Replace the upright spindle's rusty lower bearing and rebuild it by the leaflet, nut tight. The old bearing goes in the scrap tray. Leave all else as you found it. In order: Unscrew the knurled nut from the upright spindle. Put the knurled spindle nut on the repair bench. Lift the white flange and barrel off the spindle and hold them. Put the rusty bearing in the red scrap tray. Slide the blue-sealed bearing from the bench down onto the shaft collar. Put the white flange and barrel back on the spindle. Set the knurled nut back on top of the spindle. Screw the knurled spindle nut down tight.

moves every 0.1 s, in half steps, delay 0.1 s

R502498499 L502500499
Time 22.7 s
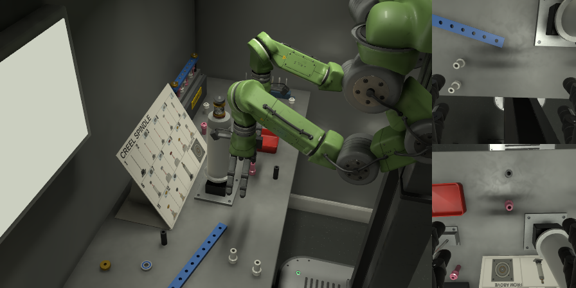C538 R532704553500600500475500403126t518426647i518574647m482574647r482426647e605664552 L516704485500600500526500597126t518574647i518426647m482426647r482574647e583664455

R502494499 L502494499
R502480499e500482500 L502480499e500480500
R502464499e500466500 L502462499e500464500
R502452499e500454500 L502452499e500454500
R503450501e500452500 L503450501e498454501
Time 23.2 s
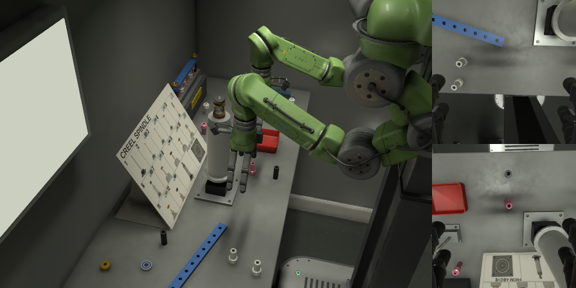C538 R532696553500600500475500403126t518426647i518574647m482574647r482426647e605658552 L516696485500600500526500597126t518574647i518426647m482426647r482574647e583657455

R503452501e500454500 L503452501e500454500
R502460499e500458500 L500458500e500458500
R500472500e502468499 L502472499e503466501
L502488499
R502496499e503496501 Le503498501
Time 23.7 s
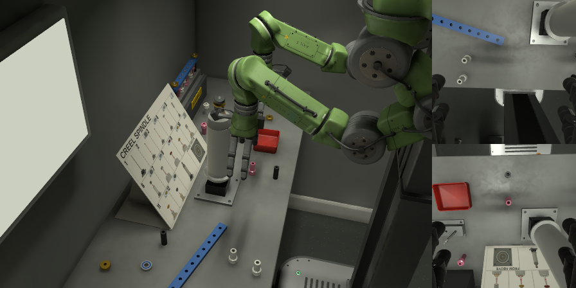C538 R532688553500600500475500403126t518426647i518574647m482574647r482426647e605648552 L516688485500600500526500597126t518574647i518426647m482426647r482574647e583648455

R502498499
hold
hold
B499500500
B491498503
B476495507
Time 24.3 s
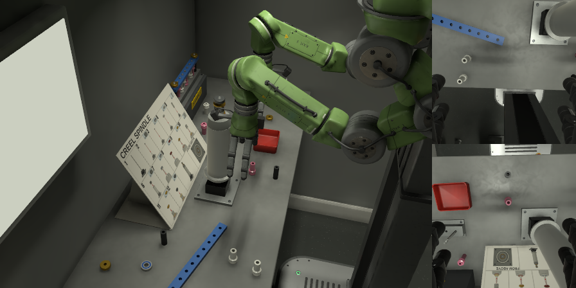C538 R532688553500600500475500403126t518426647i518574647m482574647r482426647e606648552 L517688485500600500526500597126t518574647i518426647m482426647r482574647e585648455

B462493511
B452491513
B447490514
B447490514
B455491513
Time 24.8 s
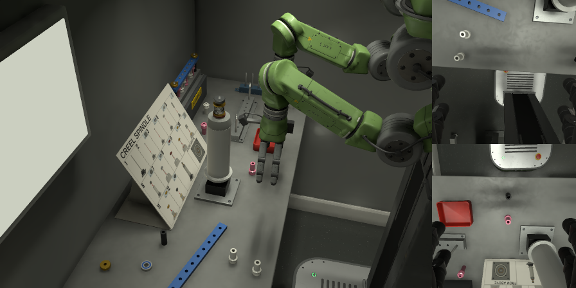C538 R555687548500600500479500402126t518426647i518574647m482574647r482426647e630648550 L542687479500600500521500598126t518574647i518426647m482426647r482574647e613648452

B466493510
B481496506
hold
hold
hold
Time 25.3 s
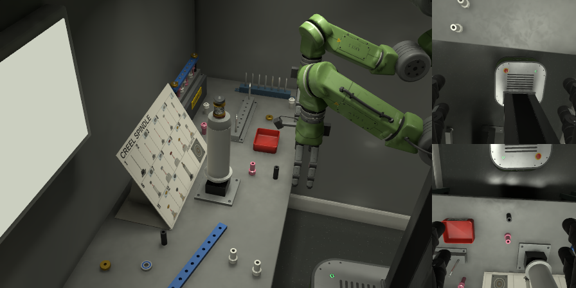C538 R565687546500600500482500402126t518426647i518574647m482574647r482426647e637648550 L555687477500600500519500598126t518574647i518426647m482426647r482574647e622648452

hold
hold
hold
hold
hold
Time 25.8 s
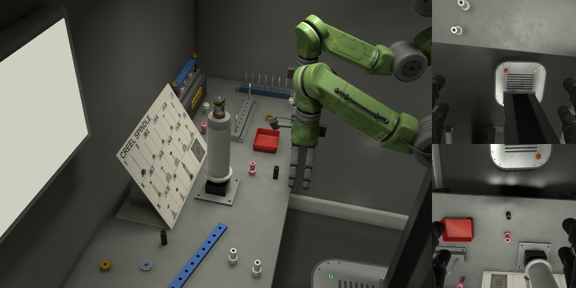C538 R565687546500600500482500402126t518426647i518574647m482574647r482426647e638648550 L555687477500600500519500598126t518574647i518426647m482426647r482574647e623648451

hold
hold
hold
hold
hold
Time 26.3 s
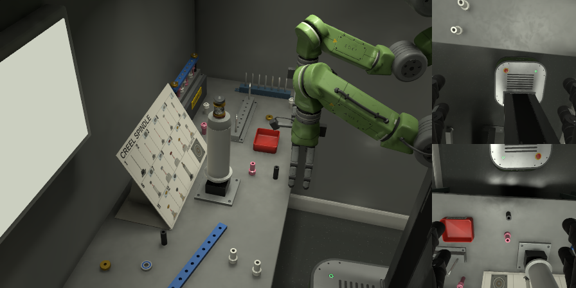C538 R564688546500600500482500402126t518426647i518574647m482574647r482426647e638648550 L554688477500600500519500598126t518574647i518426647m482426647r482574647e623648452

hold
hold
hold
hold
hold
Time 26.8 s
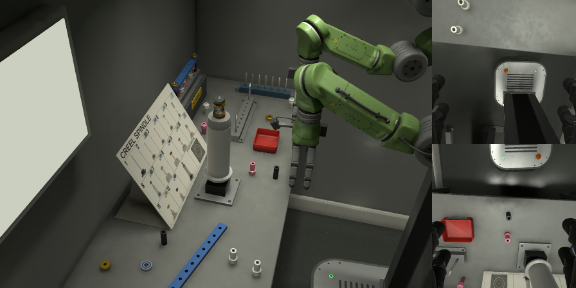C538 R565688546500600500482500402126t518426647i518574647m482574647r482426647e638648550 L554688477500600500519500598126t518574647i518426647m482426647r482574647e623648452

hold
L491492510502502504500t500495500i500505500m500505500r500495500
L478482524503506507500t500489500i500511500m500511500r500489500e476510510
L463474537506510510500t500488500i500512500m500512500r500488500
L452468546507512512500t500490500i500511500m500511500r500489500
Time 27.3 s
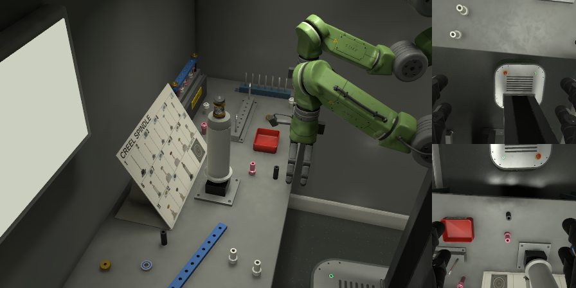C538 R565688546500600500482500402126t518426647i518574647m482574647r482426647e638649550 L550685480497600502522499598116t518566647i518434647m482434647r482566647e618650453

L442460554509514516500t500493500i500511500m500511500r500489500
L438458560509516518500t500495500i500511500m500511500r500489500
L436456561510516520500t500495500i500511500m500511500r500489500
L438456560508516520500t500494500i500511499m500511499r500489499
L438456560508516520500t500493500i500511495m500511495r500489495
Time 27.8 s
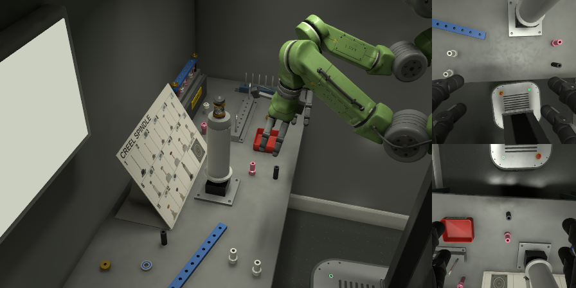C538 R565688546500600500482500402126t518426647i518574647m482574647r482426647e638648550 L533675496483598510535496593089t518555647i518450647m482450647r482550647e604649460

L436456561508514520500t500492500i500512490m500512490r500488490
L436456559507514521500t500491499i500513485m500513485r500487485
L438458558507514521500t500491495i500509488m500509488r500491488
L443460556507514521500t500491491i500503493m500503493r500497493
L451464548506512519500t500491489i500501498m500501498r500499498
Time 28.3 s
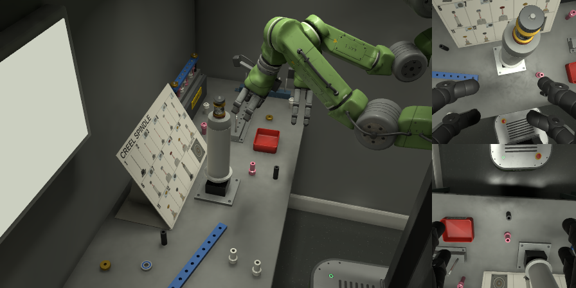C538 R565688546500600500482500402126t518426647i518574647m482574647r482426647e638648550 L516664513468593519548499588057t518542644i518469632m482469632r482531632e591647469

L463472537506510515500t500490490i500501499m500501499r500499499
L475482523505506511500t500487497i500512496m500512496r500488496
L488490512t500503503i500501500m500501500r500499500
Lt500503500
Lt500502496
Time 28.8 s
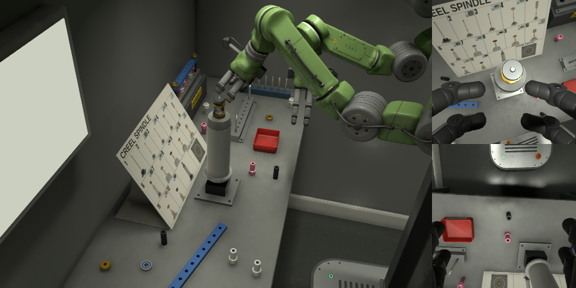C538 R565688546500600500482500402126t518426647i518574647m482574647r482426647e638648550 L507658521461589524553501584042t518532637i518474629m482474629r482526629e587646473

hold
Lt500498496
Lt500499498
L503498497
hold
hold
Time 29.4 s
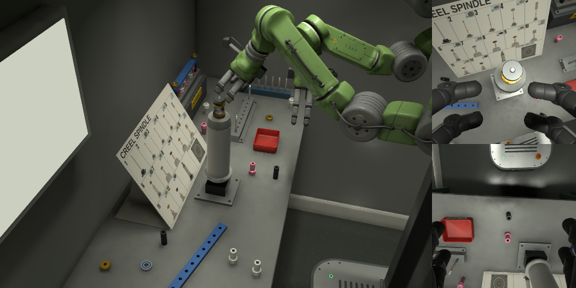C538 R565688546500600500482500402126t518426647i518574647m482574647r482426647e638648550 L508658520461589524553501585045t518531631i518470631m482470631r482530631e587646472

L504498498
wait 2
L499502503497504497500
L494504507492508492500
L491506510488512488500
L488508512486514482500
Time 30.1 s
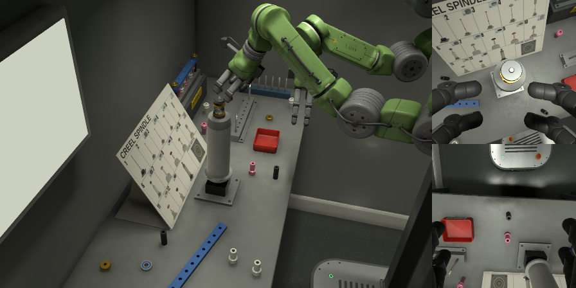C538 R565688546500600500482500402126t518426647i518574647m482574647r482426647e638648550 L507659522467592521558502582045t518531631i518470631m482470631r482530631e583642475

L485510515483516481500
L483512518483518479500
L483514518483520479500
L483512518483520479500e453436533
L487510516483516481500
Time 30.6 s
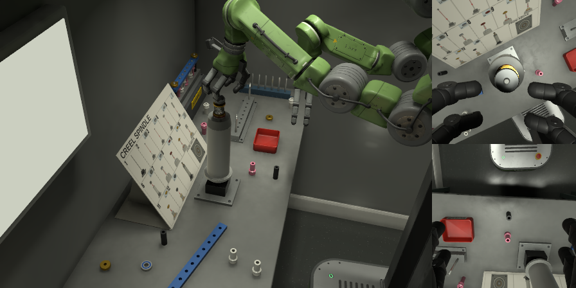C538 R565688546500600500482500402126t518426647i518574647m482574647r482426647e638648550 L502663526489599509571502570045t518531631i518470631m482470631r482530631e571628483

Re498500501 L488508514485514485500e462442529
L493510509488512488500
L496502506494508492500
L498502501498504496500
L501498497500502500500
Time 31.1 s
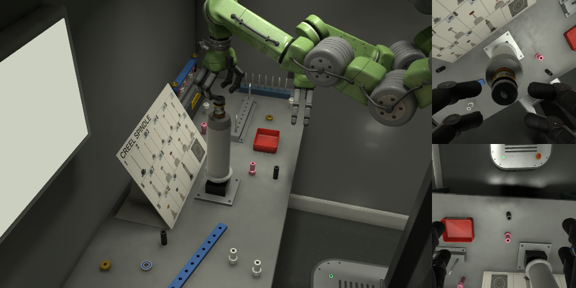C538 R565688546500600500482500402126t518426647i518574647m482574647r482426647e638648550 L500665529500600500578500563045t518531631i518470631m482470631r482530631e564617488

hold
hold
L504506498500504500500t500496500i500503500m500503500r500497500
L504512498500510500500t500494500i500505500m500505500r500495500
L504520498500510500500
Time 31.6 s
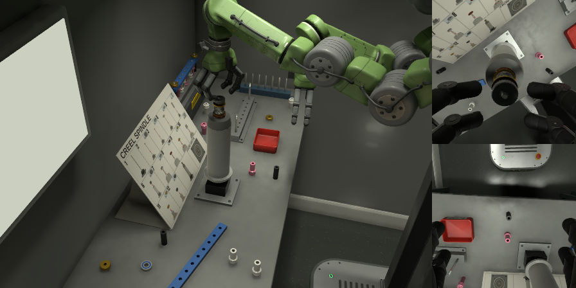C538 R565688546500600500482500402126t518426647i518574647m482574647r482426647e638648550 L500667528500600500580500560039t518527631i518472631m482472631r482528631e564618488

L504524498500508500500t500496500i500505500m500505500r500495500
L504526498i500505500m500505500r500495500
L503522497t500498500
L501514497t500498500
Lt500502500
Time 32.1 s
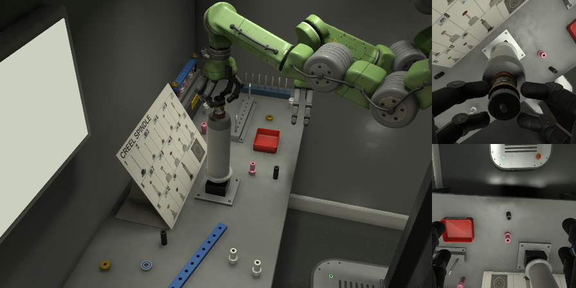C538 R565688546500600500482500402126t518426647i518574647m482574647r482426647e638648550 L500673528501600500582500557029t518523631i518478630m482478630r482522630e565622488

Lt500497498i500508497m500508497r500492497
Lt500499500i500501500m500501500r500499500
Lt500497499i500504499m500504499r500496499
L504498498501498502500t500499501i500500502m500500502r500500502
L504498498501496502500t500496501i500504501m500504501r500496501
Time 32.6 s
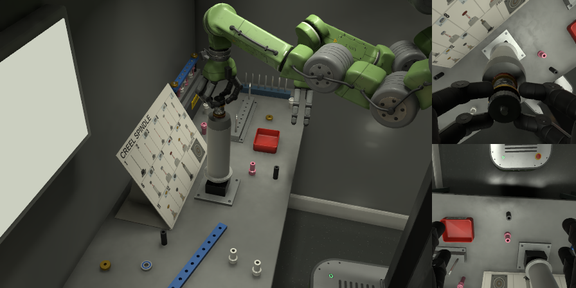C538 R565688546500600500482500402126t518426647i518574647m482574647r482426647e638648550 L500673529500600500582500558022t518521630i518482630m482482630r482518630e565622488

L503498497500494500500t500495501i500504501m500504501r500496501
L501498497500494500500t500495500i500505500m500505500r500495500
L502498499500496500500t500495500i500505500m500505500r500495500
L502498499500488500500t500496500i500499500m500505500r500500499
L502498499500452500500t500496500i500499500m500500499
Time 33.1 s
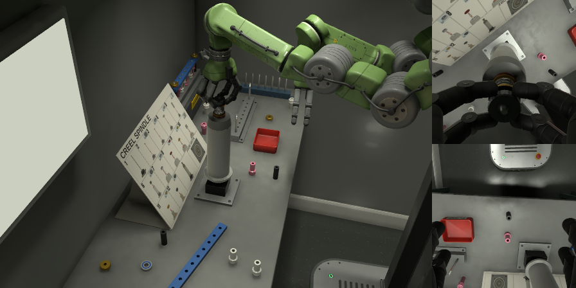C538 R565688546500600500482500402126t518426647i518574647m482574647r482426647e638648550 L500673528500600500578500563012t518514631i518486631m482487631r482514631e565623488

L502498499500412500500t500500499i500504498m500503498r500496498
L502498499500394500500t500497497i500510496m500508495r500491496
L504498498500390500500t500494495i500513493m500513493r500487494
L501498497500392500500t500493495i500512493m500514492r500488493
L502496499500390500500m500512494r500490495
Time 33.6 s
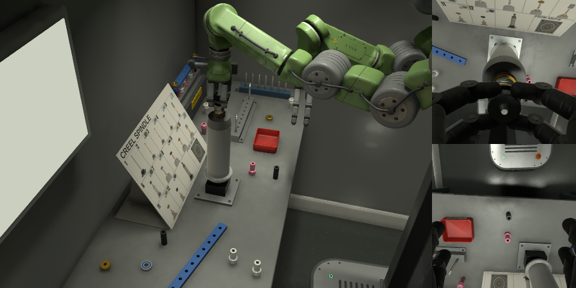C538 R565688546500600500482500402126t518426647i518574647m482574647r482426647e638648550 L500673528501600500497500600005t518512629i518491629m482490629r482509629e564627488

L502496499498388501500t500493497i500511494m500512494r500489495
L502496499498390501500
L502496499500390500500
L499496498500390500500r500488494
L501498497500390500500
